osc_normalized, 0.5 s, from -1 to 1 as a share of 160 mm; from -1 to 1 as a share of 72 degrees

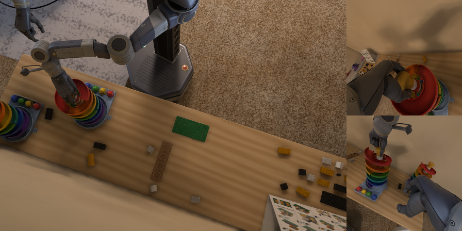R 430 -335 1090, 2 27 -96, 97 23 8, 23, tips 15 21 124, 15 73 125, 6 44 74, -10 40 66, -22 39 60. L 593 -74 1061, 0 0 -100, -56 -83 0, 39, tips 15 -20 124, 24 -73 125, 6 -74 125, -10 -40 66, -22 -39 59. Base. Camera 674 507 2250, -19 -11 -98, -49 87 0

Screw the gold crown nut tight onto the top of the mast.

[0.000, 0.000, 0.000, 0.000, 0.000, 0.000, 0.53, 0.000, 0.000, 0.000, 0.000, 0.000, 0.000, 0.000, 0.000, 0.000, 0.000, 0.000, 0.000, 0.000, 0.000, 0.000, 0.002, 0.003, -0.006, -0.002, -0.002, -0.279, 0.25, 0.001, 0.009, 0.000, 0.000, 0.004, 0.000, 0.000, 0.039, 0.000, 0.000, 0.000, 0.000, 0.000, 0.000, 0.000, 0.000, 0.000, 0.000]
